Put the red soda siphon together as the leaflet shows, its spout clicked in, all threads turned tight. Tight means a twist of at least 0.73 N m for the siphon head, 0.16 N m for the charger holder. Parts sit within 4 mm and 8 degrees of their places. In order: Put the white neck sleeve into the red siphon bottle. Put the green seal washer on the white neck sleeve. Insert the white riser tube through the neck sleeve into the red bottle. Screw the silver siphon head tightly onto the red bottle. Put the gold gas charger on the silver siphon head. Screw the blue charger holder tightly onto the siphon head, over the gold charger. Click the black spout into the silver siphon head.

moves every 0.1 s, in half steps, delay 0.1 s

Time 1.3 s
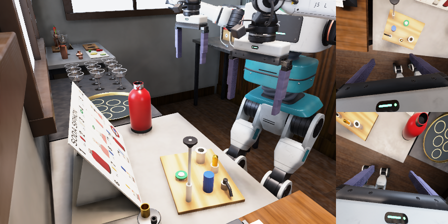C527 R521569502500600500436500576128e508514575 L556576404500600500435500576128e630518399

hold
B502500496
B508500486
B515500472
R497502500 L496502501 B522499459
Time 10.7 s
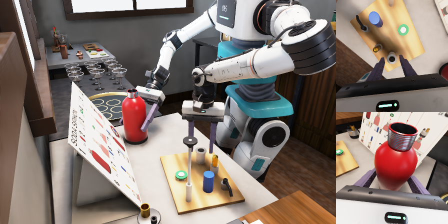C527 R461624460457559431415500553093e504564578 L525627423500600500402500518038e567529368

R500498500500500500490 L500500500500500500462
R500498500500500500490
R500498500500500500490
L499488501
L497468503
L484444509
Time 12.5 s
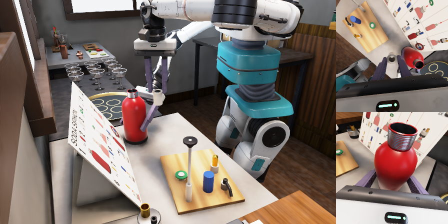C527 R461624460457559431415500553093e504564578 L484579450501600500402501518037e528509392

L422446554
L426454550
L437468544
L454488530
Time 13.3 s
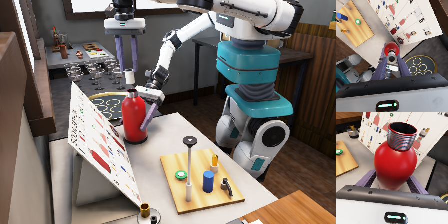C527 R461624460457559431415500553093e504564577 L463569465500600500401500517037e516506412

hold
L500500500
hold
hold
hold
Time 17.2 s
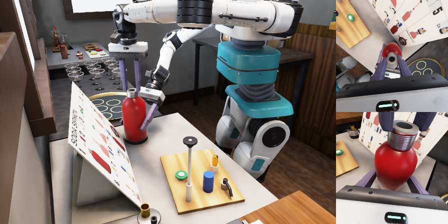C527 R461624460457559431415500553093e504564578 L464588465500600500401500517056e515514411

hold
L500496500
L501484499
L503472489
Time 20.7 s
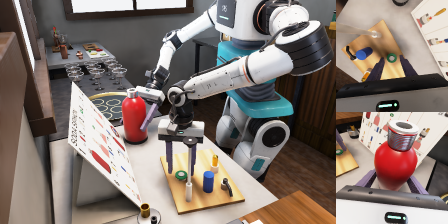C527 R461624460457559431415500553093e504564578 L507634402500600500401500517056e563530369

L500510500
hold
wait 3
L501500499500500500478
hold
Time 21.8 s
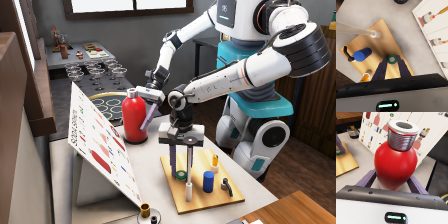C527 R461624460457559431415500553093e504564578 L507636402500600500401500517036e563530369

L497464503
L487444521
L475432538e482480504
L466428551e461480512
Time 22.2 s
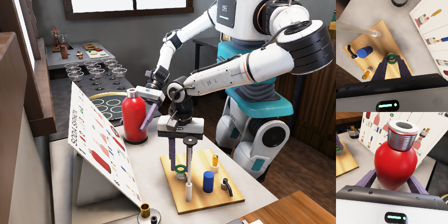C527 R461624460457559431415500553093e504564577 L505626405500600500401500517036e563527369

L460430560e451480516
L459434564e447482520
L457438565e441480528
L456440567e437480532
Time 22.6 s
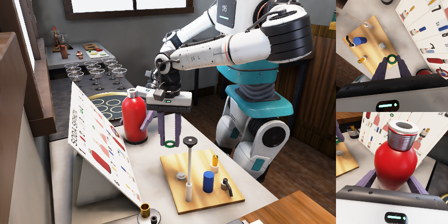C527 R461624460457559431415500553093e504564577 L496611418500600500401500517036e551523374

L454440568e441476534
L454440568
L454440568
L453442569
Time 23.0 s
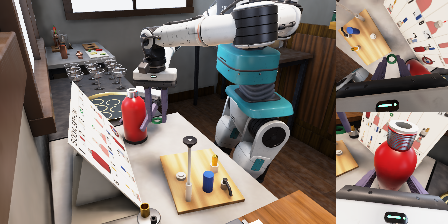C527 R461624460457559431415500553093e504564578 L486598433500600500401500517036e537518383

L454444571
L454444571
L453446569
L453448569e453472567
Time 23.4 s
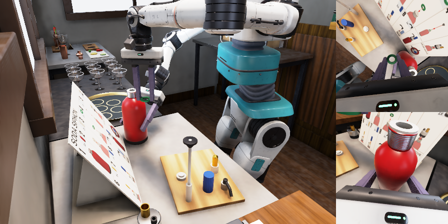C527 R461624460457559431415500553093e504564578 L475585449501600500401501517036e524513396

L453452569e459474567
L460466563e466480563
L469484549
L479502528
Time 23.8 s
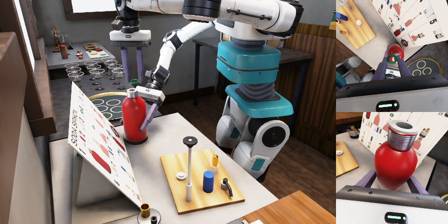C527 R461624460457559431415500553093e504564577 L466576463501600500401501517036e516508410

L491514511
L499512501
L501504499501502501500
hold
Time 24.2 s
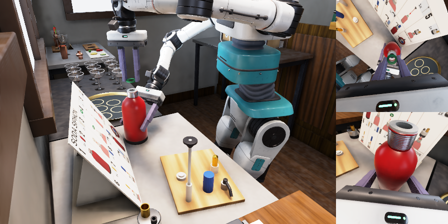C527 R461624460457559431415500553093e504564578 L464578465500600500401500517036e515510411

hold
hold
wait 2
L500510500
L500520500
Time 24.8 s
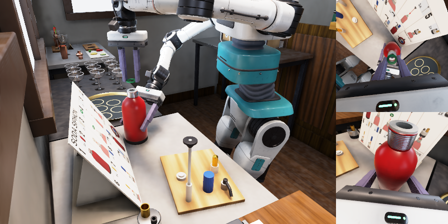C527 R461624460457559431415500553093e504564578 L464578465500600500402500518036e515510410

L500526500
L500526500
L500522500
L500516500
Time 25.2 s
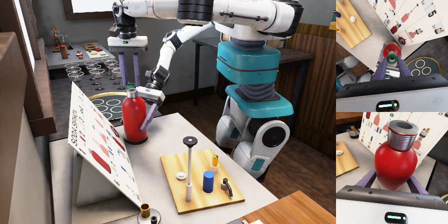C527 R461624460457559431415500553093e504564578 L464584465500600500402500518036e515513410

L500512500
L500510500
hold
hold
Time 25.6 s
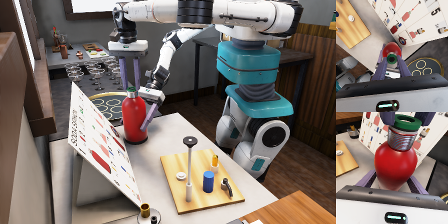C527 R461624460457559431415500553093e504564578 L464587465500600500402500518036e515514410

hold
L500500500500500500520
hold
hold
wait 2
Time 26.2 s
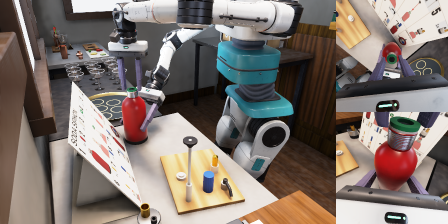C527 R461624460457559431415500553093e504564578 L464587465500600500402500518056e515514410

hold
L501492499
L504480496
L513470479
L527466450
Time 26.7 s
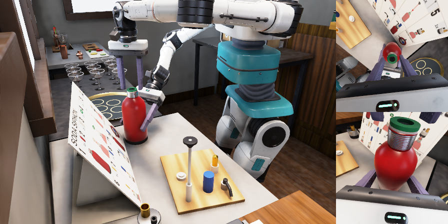C527 R461624460457559431415500553093e504564577 L464584464500600500402500518056e516512408

L537468426e543478435
L546474415
L548480411
L549484409
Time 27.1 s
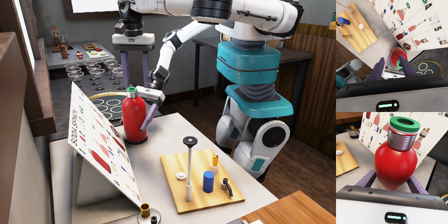C527 R461624460457559431415500553093e504564578 L473577448499600501402499518056e528510392

L551486408
L549488409
L548492408
L549494407e576504453
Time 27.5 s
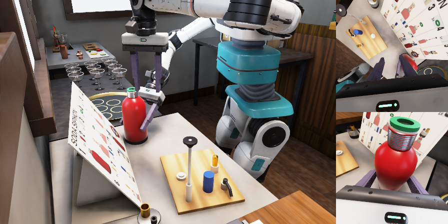C527 R461624460457559431415500553093e504564578 L484575428499600501402499518056e545512378

L549494409
L549496409
L548498408
L548498408
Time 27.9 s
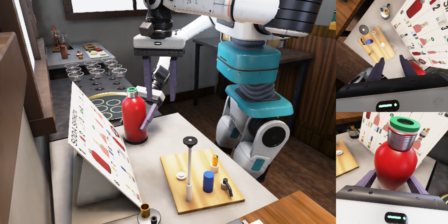C527 R461624460457559431415500553093e504564578 L495574407499600501402499518056e563515369

L549500409
L551504408
L546508415
L539510428
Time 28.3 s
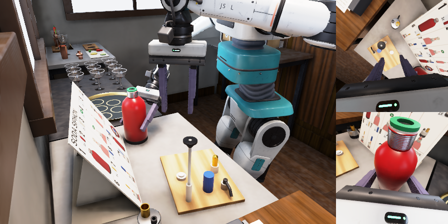C527 R461624460457559431415500553093e504564578 L507574387500600501402499518056e580520366

L525516451
L513522476
L504518493
L500508500
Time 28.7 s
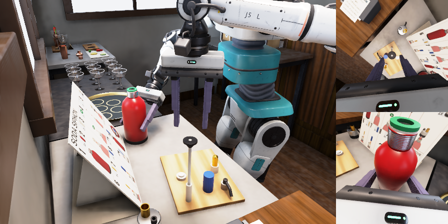C527 R461624460457559431415500553093e504564578 L512578378500600501402500518056e585522366

hold
hold
hold
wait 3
L500514500
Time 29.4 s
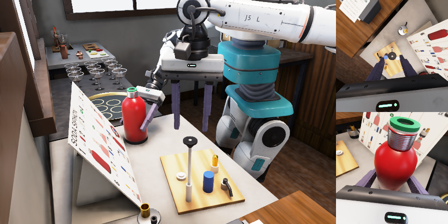C527 R461624460457559431415500553093e504564578 L511579378500600500402500518056e585522366

L500528503
L500534503
L500534500
L500530500
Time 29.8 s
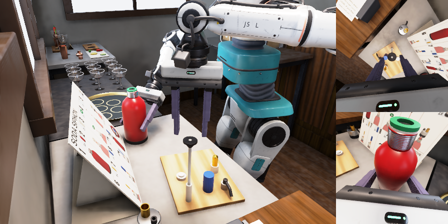C527 R461624460457559431415500553093e504564578 L511584379500600500402500518056e585522366

L500520500
hold
L500502500
hold
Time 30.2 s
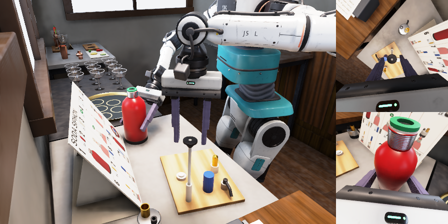C527 R461624460457559431415500553093e504564578 L511588379500600500402500518056e585523366

hold
L500500500500500500460
L500500500500500500460
L500500500500500500460
L500500500500500500460
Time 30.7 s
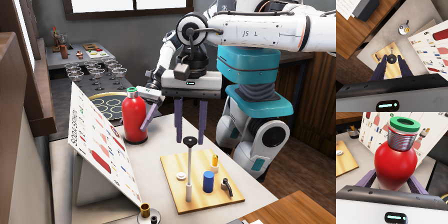C527 R461624460457559431415500553093e504564578 L511588379500600500402500518035e585523366

hold
hold
L503492500
L503480500
L500460500
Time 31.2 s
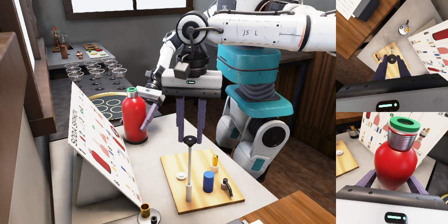C527 R461624460457559431415500553093e504564578 L511586379500600500402500518034e586522366

L500438500
L500426503
L497424506499498499500
L488426522
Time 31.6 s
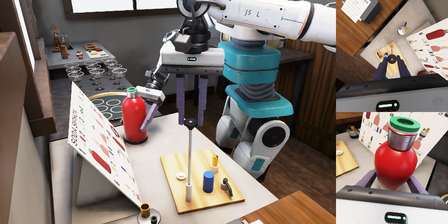C527 R461624460457559431415500553093e504564577 L511571379500600500401500517034e583521366

L478430543e456470506
L467434561
L461440572
L458450578
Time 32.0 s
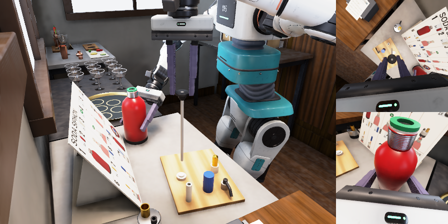C527 R461624460457559431415500553093e504564577 L504556392500600499401501517034e571513368

L457456582
L455460584
L455462584e434458535
L455464586
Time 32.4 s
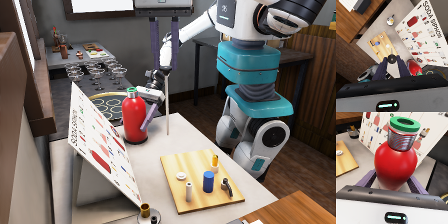C527 R461624460457559431415500553093e504564577 L494547410501600499401501517034e555505374

L455466586
L455468586e439458552
L455470586e446450559
L454468588e447456564
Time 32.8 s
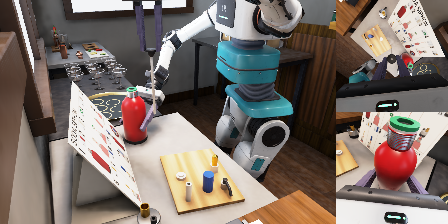C527 R461624460457559431415500553093e504564577 L484540429501600500401501517034e540495386

L452468586e447464569
L452470586e448472574
L455472586
L457474585
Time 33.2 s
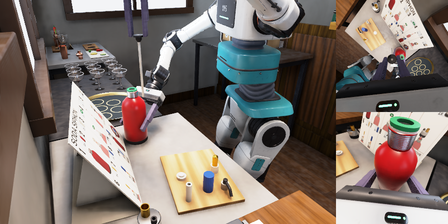C527 R461624460457559431415500553093e504564577 L473533448501600500401501517034e528488403

L458476578
L464482567
L473490553
L481500535
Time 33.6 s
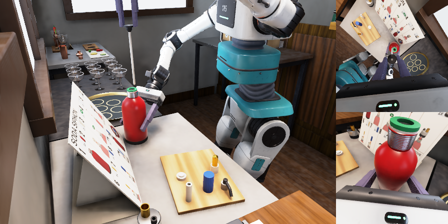C527 R461624460457559431415500553093e504564577 L465529463501600500401501517034e520486420

L490510515
L498510504
L501506499
hold
